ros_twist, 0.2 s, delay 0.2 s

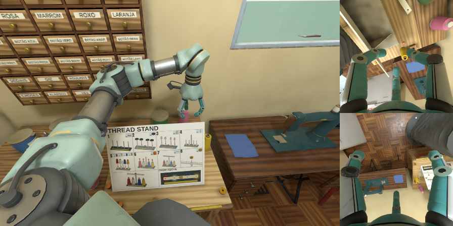R 336 -338 1405, 0 0 -100, 0 100 0, 142, tips 0 -82 147, 71 41 147, -71 41 147. L 542 253 1129, -1 1 -100, 70 72 0, 52, tips 0 34 147, 29 -17 146, -29 -17 147. Base. Camera 96 48 1535, 63 43 -65, 57 -82 0

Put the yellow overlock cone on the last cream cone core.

right_twist: {linear: {x: 0.000, y: -0.003, z: -0.001}, angular: {x: 0.00, y: 0.00, z: 0.00}}
right_gripper: {position: 0.142}
right_thumb: {thumb_x: 0.000, thumb_y: 0.000, thumb_z: 0.000}
right_index: {index_x: 0.000, index_y: 0.000, index_z: 0.000}
right_middle: {middle_x: 0.000, middle_y: 0.000, middle_z: 0.000}
left_twist: {linear: {x: 0.114, y: -0.132, z: -0.147}, angular: {x: 0.00, y: 0.00, z: 0.00}}
left_gripper: {position: 0.052}
left_thumb: {thumb_x: 0.000, thumb_y: 0.000, thumb_z: 0.000}
left_index: {index_x: 0.000, index_y: 0.000, index_z: 0.000}
left_middle: {middle_x: 0.000, middle_y: 0.000, middle_z: 0.000}
cmd_vel: {linear: {x: 0.000, y: 0.000}, angular: {z: 0.00}}
